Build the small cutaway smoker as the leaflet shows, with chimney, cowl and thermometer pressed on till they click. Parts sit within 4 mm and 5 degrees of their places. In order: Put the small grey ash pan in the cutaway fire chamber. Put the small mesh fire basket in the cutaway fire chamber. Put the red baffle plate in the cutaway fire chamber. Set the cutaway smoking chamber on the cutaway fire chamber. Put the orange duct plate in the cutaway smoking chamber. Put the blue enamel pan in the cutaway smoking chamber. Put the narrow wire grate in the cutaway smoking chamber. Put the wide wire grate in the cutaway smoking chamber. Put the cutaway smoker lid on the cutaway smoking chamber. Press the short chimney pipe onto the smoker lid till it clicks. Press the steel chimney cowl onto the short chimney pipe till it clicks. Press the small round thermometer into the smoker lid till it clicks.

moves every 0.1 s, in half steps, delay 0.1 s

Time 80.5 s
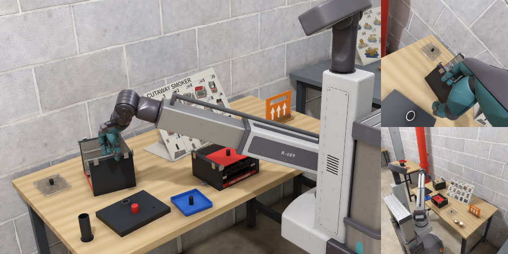C525 R422696618502600497433503575050t515515622i521580623m504580623r487581620l472582606e466653602

R481514583503536503500
R483514574504534501500
R489512563503528500500
R492508547501520501500
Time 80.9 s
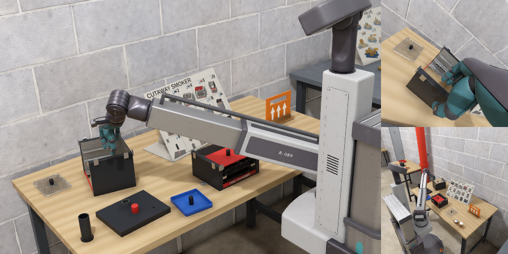C525 R418699634500600499455501589050t515515622i521580623m504580623r487581620l472582606e458655611

R498506526
hold
hold
hold
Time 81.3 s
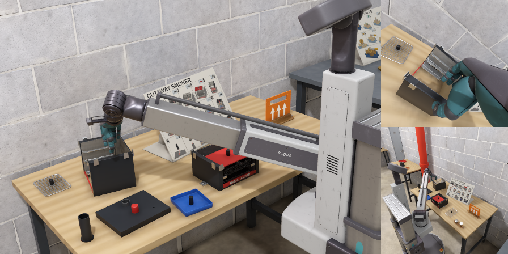C525 R417701640500600500463500593050t515515622i521580623m504580623r487581620l472582606e456657615

hold
hold
hold
R500500500
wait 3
R505514513
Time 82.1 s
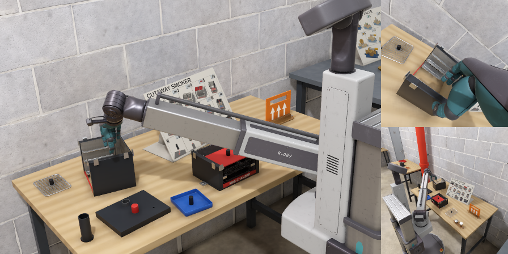C525 R417701640500600500463500593050t515515622i521580623m504580623r487581620l472582606e455657614

R508532521
R507548520499500499500
R502556510
R500562503
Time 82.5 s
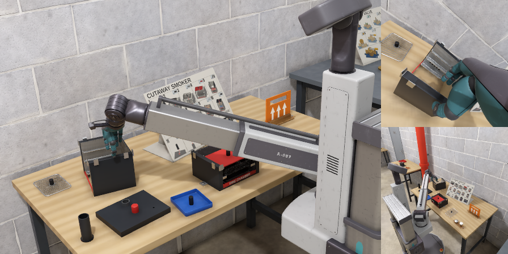C525 R418707643500600500463500593050t515515622i521580623m504580623r487581620l472582606e456662617

R501564501
R501562501
R500558503
R500546503
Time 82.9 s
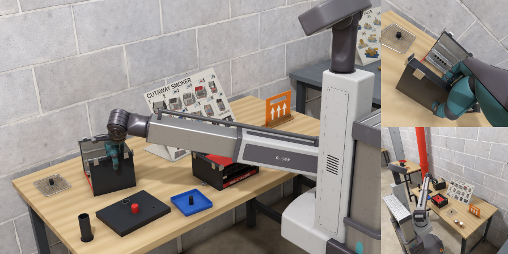C525 R418720643500600500463501593050t515515622i521580623m504580623r487581620l472582606e457673617

R500532503
R501516501
hold
hold
